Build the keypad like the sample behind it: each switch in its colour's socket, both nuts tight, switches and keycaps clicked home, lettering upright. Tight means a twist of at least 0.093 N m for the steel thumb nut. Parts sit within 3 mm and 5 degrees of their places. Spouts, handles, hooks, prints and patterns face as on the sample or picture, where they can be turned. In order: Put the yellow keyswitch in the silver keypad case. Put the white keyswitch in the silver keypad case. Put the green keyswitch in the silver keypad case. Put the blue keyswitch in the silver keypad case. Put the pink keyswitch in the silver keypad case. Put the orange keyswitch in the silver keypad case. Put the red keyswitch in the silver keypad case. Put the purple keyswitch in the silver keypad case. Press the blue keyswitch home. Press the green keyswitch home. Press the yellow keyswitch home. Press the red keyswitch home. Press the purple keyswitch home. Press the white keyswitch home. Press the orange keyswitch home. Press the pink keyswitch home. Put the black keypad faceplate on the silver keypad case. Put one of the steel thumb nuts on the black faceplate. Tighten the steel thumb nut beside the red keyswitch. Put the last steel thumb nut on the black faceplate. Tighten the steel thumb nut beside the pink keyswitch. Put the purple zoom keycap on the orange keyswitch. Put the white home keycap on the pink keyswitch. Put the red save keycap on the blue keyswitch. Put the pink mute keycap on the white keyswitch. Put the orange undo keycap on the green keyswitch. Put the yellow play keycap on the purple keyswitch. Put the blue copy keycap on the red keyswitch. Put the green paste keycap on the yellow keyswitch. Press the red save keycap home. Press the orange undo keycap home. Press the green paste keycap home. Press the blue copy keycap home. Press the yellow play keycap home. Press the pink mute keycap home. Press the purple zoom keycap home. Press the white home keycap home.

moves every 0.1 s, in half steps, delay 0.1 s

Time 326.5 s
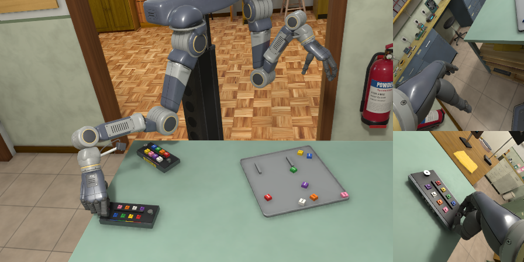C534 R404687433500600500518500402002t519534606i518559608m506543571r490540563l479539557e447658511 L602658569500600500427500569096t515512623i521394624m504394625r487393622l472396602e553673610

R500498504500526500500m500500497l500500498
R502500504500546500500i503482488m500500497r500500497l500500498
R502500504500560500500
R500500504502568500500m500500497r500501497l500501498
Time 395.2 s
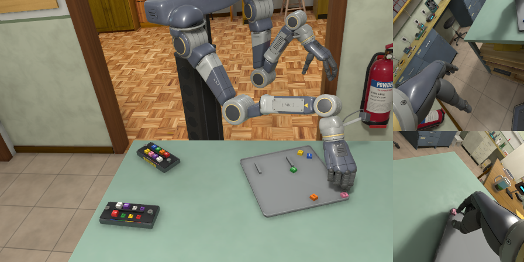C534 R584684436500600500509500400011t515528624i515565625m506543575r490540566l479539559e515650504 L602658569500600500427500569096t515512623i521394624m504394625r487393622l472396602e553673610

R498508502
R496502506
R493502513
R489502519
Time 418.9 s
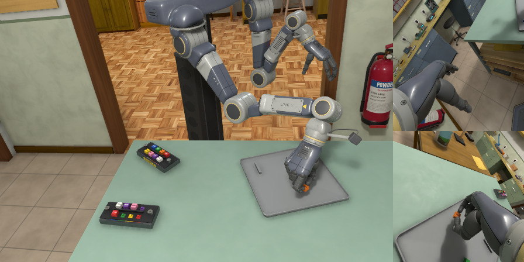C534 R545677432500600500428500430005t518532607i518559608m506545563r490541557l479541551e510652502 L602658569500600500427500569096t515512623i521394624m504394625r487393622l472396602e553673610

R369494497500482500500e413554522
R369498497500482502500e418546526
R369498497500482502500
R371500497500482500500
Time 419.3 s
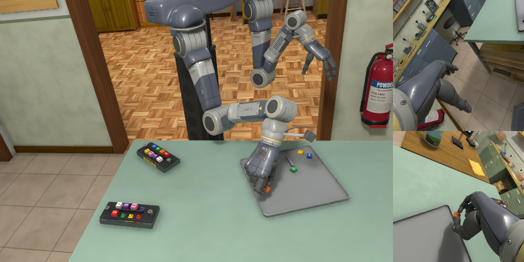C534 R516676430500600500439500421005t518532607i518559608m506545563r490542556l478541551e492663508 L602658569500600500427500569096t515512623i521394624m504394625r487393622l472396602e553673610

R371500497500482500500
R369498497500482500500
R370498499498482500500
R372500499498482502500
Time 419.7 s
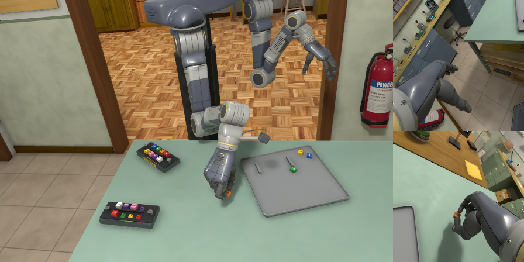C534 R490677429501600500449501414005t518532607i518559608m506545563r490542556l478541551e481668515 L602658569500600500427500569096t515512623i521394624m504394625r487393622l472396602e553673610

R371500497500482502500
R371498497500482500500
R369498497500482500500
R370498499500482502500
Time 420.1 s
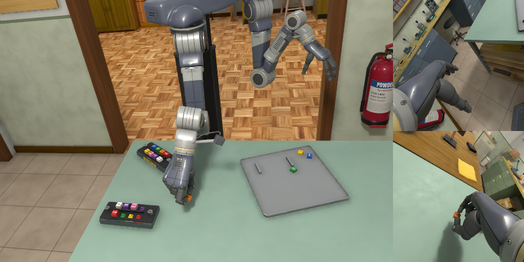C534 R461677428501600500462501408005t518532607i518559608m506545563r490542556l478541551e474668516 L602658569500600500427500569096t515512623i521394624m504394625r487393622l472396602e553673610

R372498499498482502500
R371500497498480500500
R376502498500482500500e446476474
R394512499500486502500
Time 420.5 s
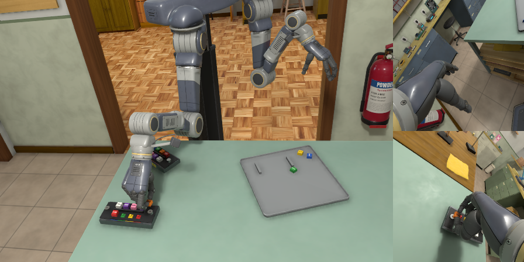C534 R433677427501600500475500403005t518532607i518559608m506545563r490542556l478541551e464664511 L602658569500600500427500569096t515512623i521394624m504394625r487393622l472396602e553673610

R420522499498488502500
R456520501
R484512503
R498506502500500500500
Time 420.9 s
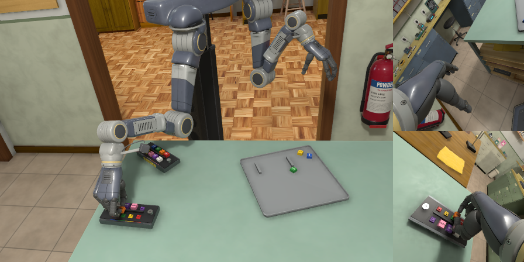C534 R418681426500600500482500402005t518532607i518559608m506545563r490542556l478541551e460662509 L602658569500600500427500569096t515512623i521394624m504394625r487393622l472396602e553673610

hold
hold
hold
R500498504
hold
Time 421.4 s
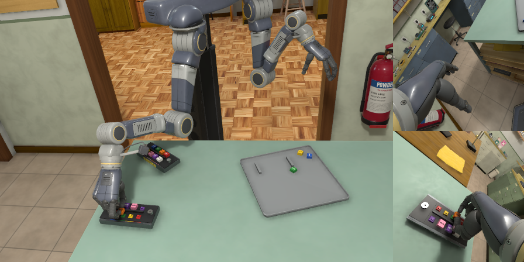C534 R418682426500600500482500402005t518532607i518559608m506545563r490542556l478541551e460662509 L602658569500600500427500569096t515512623i521394624m504394625r487393622l472396602e553673610

hold
R500498502
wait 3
R500500504
R500506504
R500510504
R500510502
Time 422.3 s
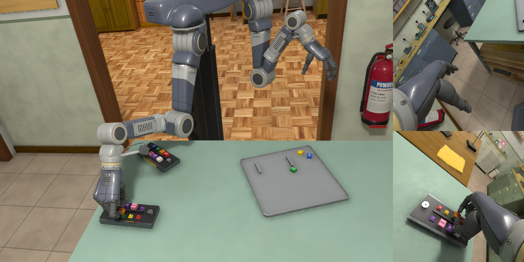C534 R418683426500600500482500402005t518532607i518559608m506545563r490542556l478541551e460662510 L602658569500600500427500569096t515512623i521394624m504394625r487393622l472396602e553673610

R500510502
hold
R500502502
hold
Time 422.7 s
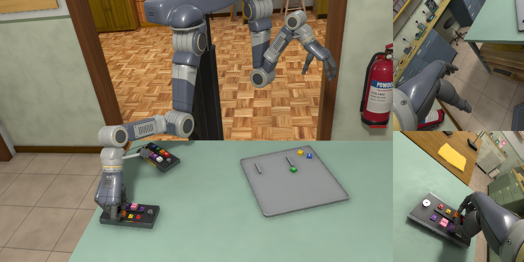C534 R418685426500600500482500402000t518536605i519555606m506545563r490542556l478541551e460663510 L602658569500600500427500569096t515512623i521394624m504394625r487393622l472396602e553673610

Rt500502500i500497500r500501500
Rt500498503i500500503m500499512r500498510l501498509
Rt500501503i500498503
Rt500502502
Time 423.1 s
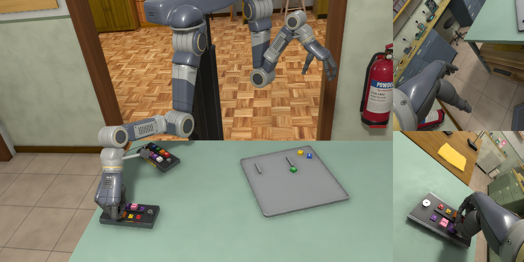C534 R418685426500600500482500402000t518538605i519552607m507543568r490541561l479540555e460663510 L602658569500600500427500569096t515512623i521394624m504394625r487393622l472396602e553673610

Rt500497501i499508501m500500502r500500502l500500502
Rt500490501i498516499m499500500r500500501
Ri498518499
Rt500491502i498514499
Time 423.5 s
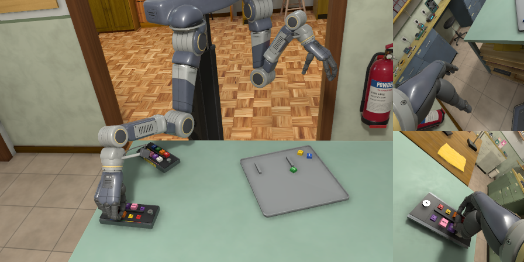C534 R418685426500600500482500402004t518534606i518562607m506543574r490540566l479539559e460663510 L602658569500600500427500569096t515512623i521394624m504394625r487393622l472396602e553673610

Rt500495500i500502500
Rt500498499i500496501m501500500
Rt500500499
hold
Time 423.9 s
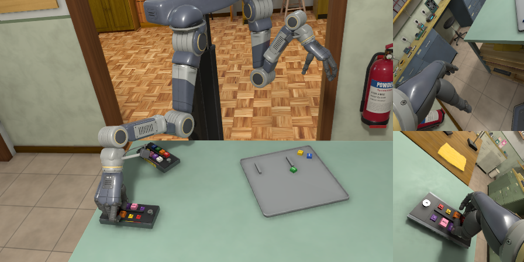C534 R418685426500600500482500402012t518528606i517567608m506543574r490540566l479539559e460663510 L602658569500600500427500569096t515512623i521394624m504394625r487393622l472396602e553673610

Rt500501500
Rt500501500i500499500
hold
hold
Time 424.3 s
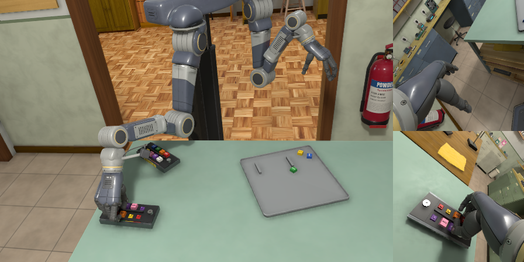C534 R418685426500600500482500402010t518529606i517565608m507543574r490540566l479539559e460663510 L602658569500600500427500569096t515512623i521394624m504394625r487393622l472396602e553673610

hold
R502488504
R509478507
R533464516500502500500
R562456526500504500500
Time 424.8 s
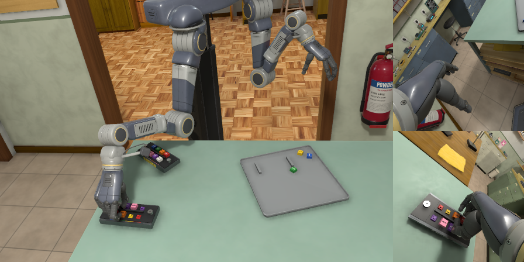C534 R419682427500600500482500402010t518529606i517565608m507543574r490540566l479539559e462663511 L602658569500600500427500569096t515512623i521394624m504394625r487393622l472396602e553673610

R591468538500506500500
R611486547500508500500
R618494548500508500500
R618498548502508500500
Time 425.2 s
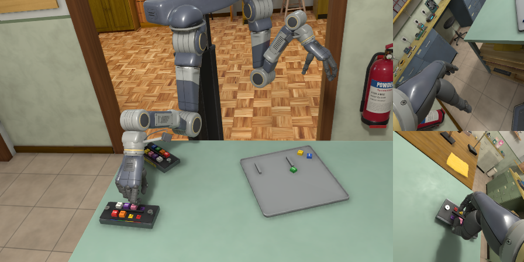C534 R441677435500600499477499403010t518529606i517565608m507543574r490540566l479539559e471669521 L602658569500600500427500568096t515512623i521394624m504394625r487393622l472396602e553673610

R618500548502508498500
R618500548500508498500
R618500548500508500500
R618498548502508500500
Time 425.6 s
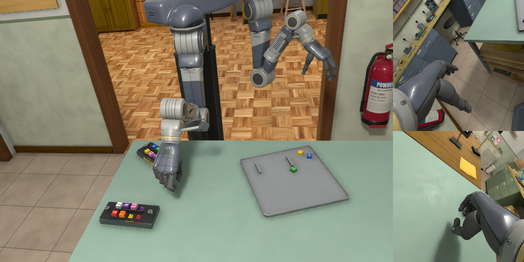C534 R467677446500600499470499404010t518529606i517565608m507543574r490540566l479539559e478673534 L602658569500600500427500569096t515512623i521394624m504394625r487393622l472396602e553673610

R618498548502508498500
R618500548500508498500
R618500548500508500500
R615498546502508500500
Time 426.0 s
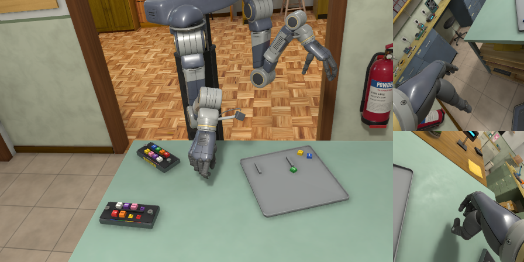C534 R493677457500600499465499407010t518529606i517565608m507543574r490540566l479539559e479673539 L602658569500600500427500569096t515512623i521394624m504394625r487393622l472396602e553673610

R615500546502508498500
R613500544500508498500e515494455
R595498538500508500500
R572498531502506500500
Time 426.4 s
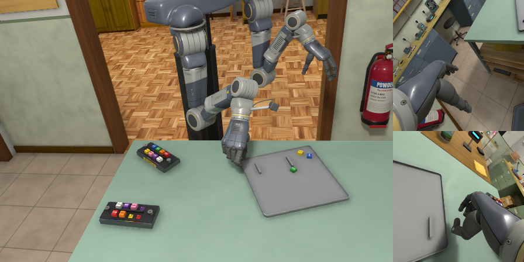C534 R518676467500600499459499409010t518529606i518565608m507543574r490540566l479539559e482672531 L602658569500600500427500569096t515512623i521394624m504394625r487393622l472396602e553673610

R564500526502504498500
R562498524500504498500e546494493
R558498524500504500500e559496518
R556500524502504500500e560494526
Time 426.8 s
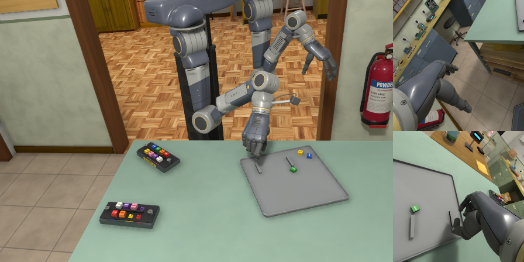C534 R533676473500600499455499411010t518529606i518565608m507543574r490540566l479539559e492671529 L602658569500600500427500569096t515512623i521394624m504394625r487393622l472396602e553673610

R554500524e554492524
R560500526500502500500e556490524
R585502534500506500500e570482527
R603508543500508498500e576474527
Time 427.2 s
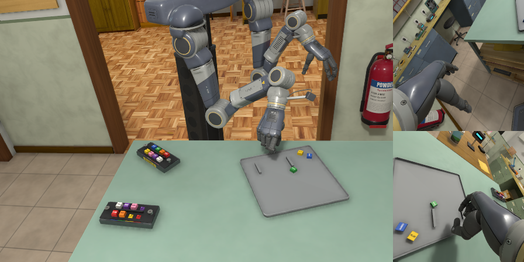C534 R546677478499600500452500412010t518529606i518565608m507543574r490540566l479539559e505668535 L602658569500600500427500569096t515512623i521394624m504394625r487393622l472396602e553673610

R595526540500506498500e558478522
R570540529500504500500
R535536518
R510524505
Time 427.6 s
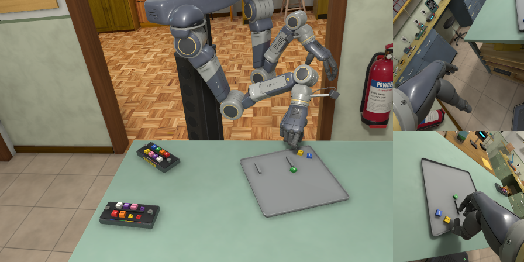C534 R565683486499600500448500414010t518529606i518565608m507543574r490540566l479539559e514665538 L602658569500600500427500569096t515512623i521394624m504394625r487393622l472396602e553673610

hold
R498502500
hold
hold
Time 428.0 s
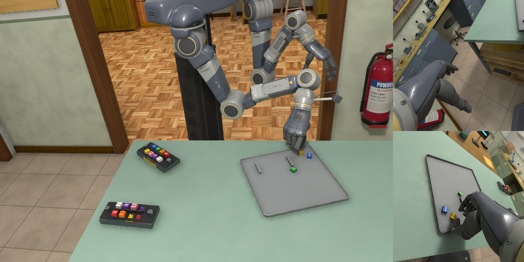C534 R565686486500600500448500414010t518529606i518565608m507543574r490540566l479539559e513665538 L602658569500600500427500569096t515512623i521394624m504394625r487393622l472396602e553673610

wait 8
R498498500
hold
hold
hold
R498500500
hold
hold
hold
R498502500
R498508500
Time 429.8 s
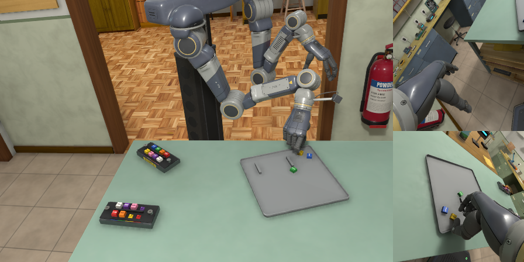C534 R565686486500600500449500414010t518529606i518565608m507543574r490540566l479539559e513665538 L602658569500600500427500569096t515512623i521394624m504394625r487393622l472396602e553673610

R498518502
R498524502
R498520502
R500512500
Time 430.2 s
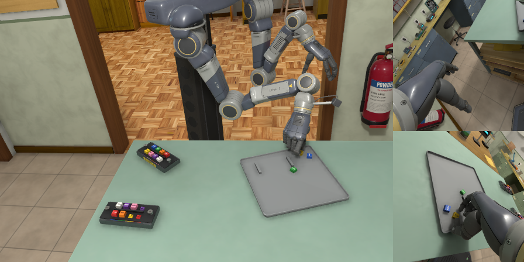C534 R565690486500600500449500414010t518529606i518565608m507543574r490540566l479539559e512666539 L602658569500600500427500569096t515512623i521394624m504394625r487393622l472396602e553673610

hold
R498500500
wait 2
Rt500503500i501496500
Rt500504500i501495500
Rt500504500i501495500
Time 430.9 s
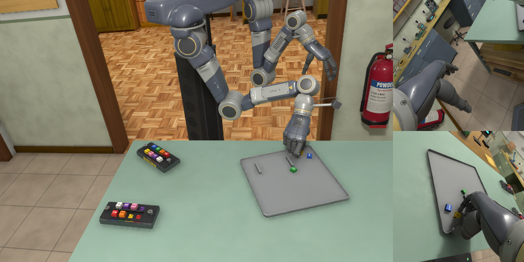C534 R565691486500600500449500414008t518530606i518563608m507543574r490540566l479539559e512666539 L602658569500600500427500569096t515512623i521394624m504394625r487393622l472396602e553673610

Rt500503500i500495500
Rt500501500i500499500
Rt500500499i500498499r500500499
Rt501502498i501496497m500500498r500500497l500500498
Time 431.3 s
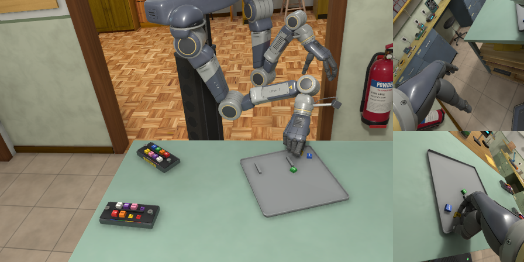C534 R565691486500600500449500414004t518532607i518559608m507543574r490540566l479539559e512666539 L602658569500600500427500569096t515512623i521394624m504394625r487393622l472396602e553673610

Rt501504497i501494496m500500497
R498500502498502500500m500500497r500500497l501500497
Rt500506497i501493497m500500497r500500497
R498500500500500500500m500500497r500500497l501501498
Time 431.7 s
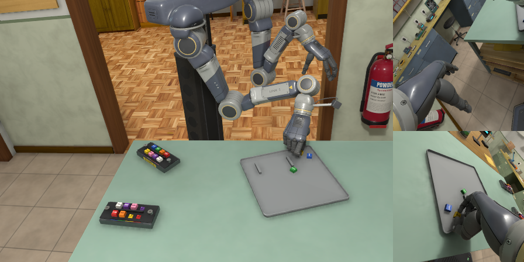C534 R565691486500600500448499415004t518532606i518560608m507543571r490540563l479539556e512666539 L602658569500600500427500569096t515512623i521394624m504394625r487393622l472396602e553673610

Rm500500497r500500497l500500498
Rm500500497r500500497l500500498
R498498500
R498490500m500500497r500501497l500501498
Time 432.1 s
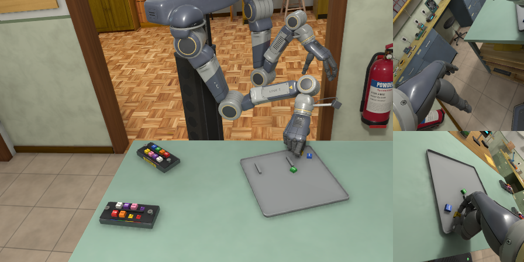C534 R565691486500600500448500415004t518532606i518560608m507543567r490540559l479540554e512666539 L602658569500600500427500569096t515512623i521394624m504394625r487393622l472396602e553673610

R494478500
R478454494500498500500
R455436483500496500500m500501498r500501499l500501498
R422442469500494500500
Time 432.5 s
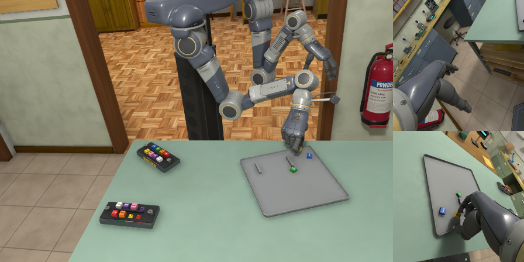C534 R561682484500600500449500414004t518532607i518559608m507543565r490541557l479541552e511666538 L602658569500600500427500569096t515512623i521394624m504394625r487393622l472396602e553673610

R395460459500492500500
R381482454500490500500m500501499r499501499
R378494452500490500500
R379498454500492500500
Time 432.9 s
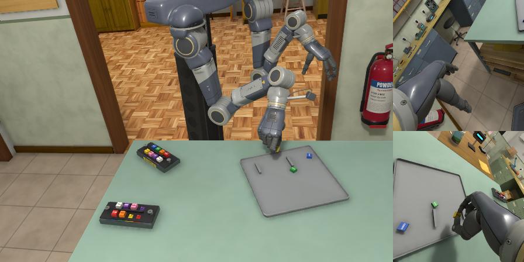C534 R536676474500600500456501410005t518532607i518559608m507545563r490542556l478541551e498671537 L602658569500600500427500569096t515512623i521394624m504394625r487393622l472396602e553673610

R381500454498492502500
R381500454498490502500
R379500454500490500500
R379500454500490500500
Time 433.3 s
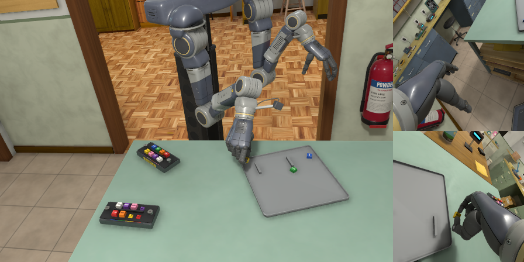C534 R509677463500600501462501407005t518532607i518559608m507545563r490542556l478541551e487673540 L602658569500600500427500569096t515512623i521394624m504394625r487393622l472396602e553673610

R381500454498490502500
R381498454498492502500
R381498454500492500500
R381500454500490500500
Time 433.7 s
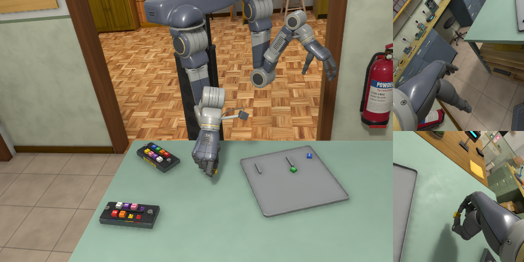C534 R482676452500600501469501405005t518532607i518559608m507545563r490542556l478541551e487673538 L602658569500600500427500569096t515512623i521394624m504394625r487393622l472396602e553673610

R381500454498490500500
R379498454498490502500
R381498454498490502500
R381500454500490500500
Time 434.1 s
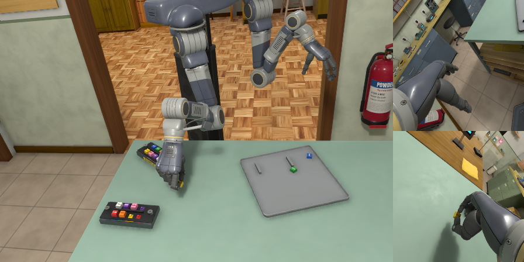C534 R456677441500600500476500403005t518532607i518559608m507545563r490542556l478541551e490669522 L602658569500600500427500569096t515512623i521394624m504394625r487393622l472396602e553673610

R385504456500490502500
R401514463498492502500
R426522471498494502500
R459520485
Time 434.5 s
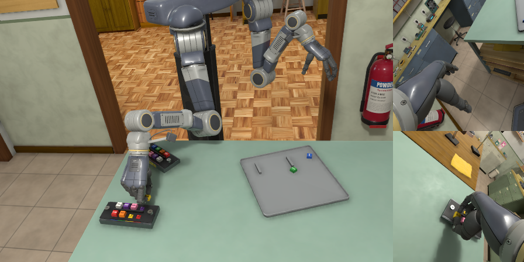C534 R433680432500600500482500402005t518532607i518559608m507545563r490542556l478541551e484663506 L602658569500600500427500569096t515512623i521394624m504394625r487393622l472396602e553673610

R490516495500498500500
R502508500
Rt499506497i502492496r500501499
hold
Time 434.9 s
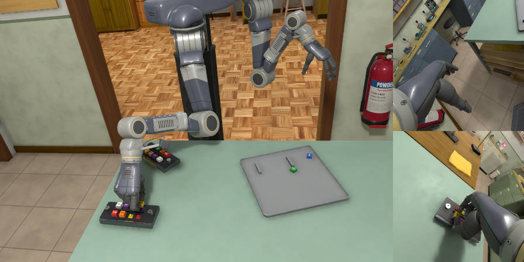C534 R432682431500600500483500402005t518532607i518559608m507545563r490542556l478541551e483663506 L602658569500600500427500569096t515512623i521394624m504394625r487393622l472396602e553673610

hold
hold
hold
hold
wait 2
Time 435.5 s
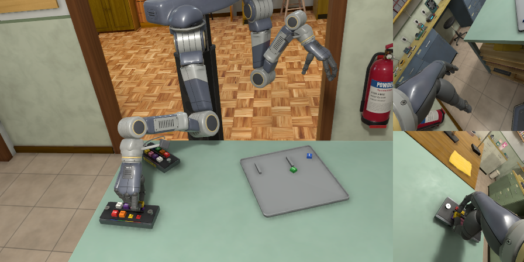C534 R432682431500600500483500402005t517532607i519559608m507545563r490543556l478541551e483663506 L602658569500600500427500569096t515512623i521394624m504394625r487393622l472396602e553673610

hold
hold
R500498504
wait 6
R500498504500506502500
R500500504498512502500
